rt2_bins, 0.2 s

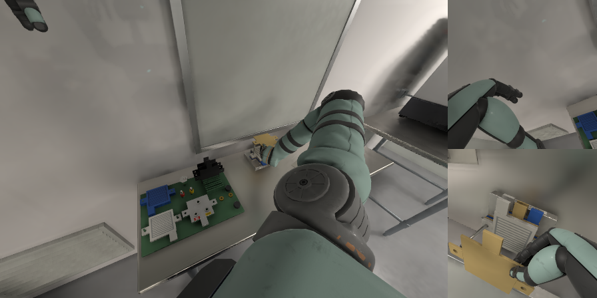R 329 -659 162, 66 -75 0, 6 4 -100, 0, tips 12 33 104, 17 44 106, 3 45 105. L 423 -76 688, 0 0 -100, -100 0 0, 81, tips 13 10 103, 18 -89 104, 3 -90 105. Base. Head -46 41. Camera 51 -64 692, 52 -54 -66, -72 -70 0

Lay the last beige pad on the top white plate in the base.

0 128 129 123 127 126 127 255 128 128 128 128 127 127 128 128 128 128 128 128 128 128 128 0 128 128 128 128 128 128 128 128 128 128 128 128 128 128
